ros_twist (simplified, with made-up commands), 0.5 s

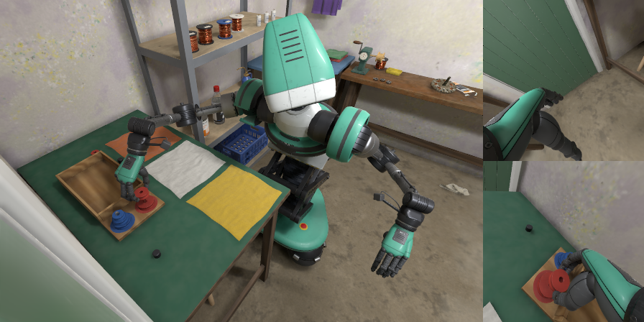R 678 -280 861, 1 0 -100, 98 20 0, 39, tips 15 19 124, 24 73 126, 6 72 125, -10 42 56, -22 42 51. L 311 459 684, 0 0 -100, -100 0 0, 96, tips 15 12 123, 21 -106 124, 4 -106 125, -13 -107 122, -28 -104 102. Base. Camera 895 311 1488, -59 -44 -68, -59 81 -1

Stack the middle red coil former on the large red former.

right_twist: {linear: {x: 0.000, y: 0.000, z: -0.021}, angular: {x: 0.00, y: 0.00, z: 0.00}}
right_gripper: {position: 0.024}
right_thumb: {thumb_x: 0.001, thumb_y: 0.001, thumb_z: 0.000}
right_index: {index_x: 0.000, index_y: 0.000, index_z: 0.000}
right_middle: {middle_x: 0.000, middle_y: -0.002, middle_z: -0.002}
right_ring: {ring_x: 0.001, ring_y: 0.002, ring_z: -0.002}
right_little: {little_x: 0.000, little_y: 0.000, little_z: 0.000}
left_twist: {linear: {x: 0.000, y: 0.000, z: 0.000}, angular: {x: 0.00, y: 0.00, z: 0.00}}
left_gripper: {position: 0.096}
left_thumb: {thumb_x: 0.000, thumb_y: 0.000, thumb_z: 0.000}
left_index: {index_x: 0.000, index_y: 0.000, index_z: 0.000}
left_middle: {middle_x: 0.000, middle_y: 0.000, middle_z: 0.000}
left_ring: {ring_x: 0.000, ring_y: 0.000, ring_z: 0.000}
left_little: {little_x: 0.000, little_y: 0.000, little_z: 0.000}
cmd_vel: {linear: {x: 0.000, y: 0.000}, angular: {z: 0.000}}
